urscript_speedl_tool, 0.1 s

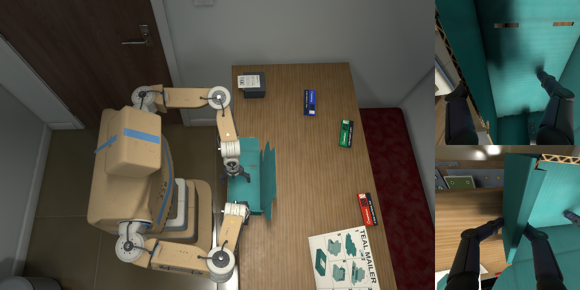R 99 1466 292, 28 94 18, 0 -19 98, 4, tips 0 -12 144, 0 8 144. L 48 1483 447, 10 98 -14, 99 -11 -2, 106, tips 0 62 146, 0 -61 147. Base. Camera 1501, -2 92 39, 100 3 0

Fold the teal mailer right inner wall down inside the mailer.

speedl(in_tool([0.000, 0.000, 0.000, 0.00, 0.00, 0.00]), a=5) # right
rq_move(255) # right
set_thumb([0.000, -0.044, 0.023]) # right
set_index([0.000, 0.065, 0.041]) # right
speedl(in_tool([-0.039, 0.004, -0.169, -0.01, 0.02, 0.04]), a=5) # left
rq_move(39) # left
set_thumb([0.000, -0.021, -0.002]) # left
set_index([0.000, 0.026, 0.000]) # left
set_base([0.000, 0.000, 0.00])
